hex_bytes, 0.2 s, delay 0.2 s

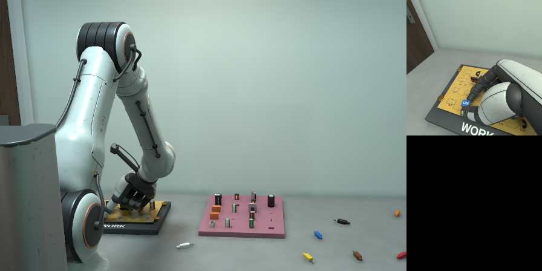R -296 550 1375, -62 78 -3, 6 8 99, 1, tips 30 47 179, 30 81 177, 8 57 91, -14 53 83, -30 54 77. Base. Camera 593, -1 23 97, 100 3 0

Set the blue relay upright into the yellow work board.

800800800800800800F007F87D18007FD8177FE800800800800800800800800800800800800
